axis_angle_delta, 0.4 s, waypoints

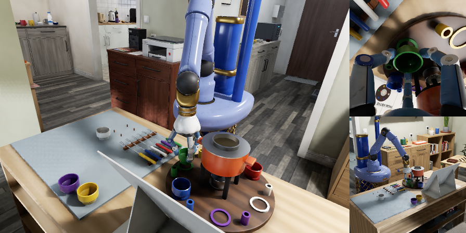R 444 195 75, 4 10 -99, -33 94 8, 52, tips 0 -34 147, 30 17 146, -29 17 146. Base. Camera 996 542 531, -72 -54 -44, -62 79 6

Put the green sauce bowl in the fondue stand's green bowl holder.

position: 0.1 0.1 -1.6; rotation: -0.45 0.89 0.00 0.5; gripper: 3.7; thumb: 0.0 0.7 -0.2; index: -0.9 -0.5 -0.3; middle: 0.9 -0.5 -0.3
base: 0.0 0.0 0.0
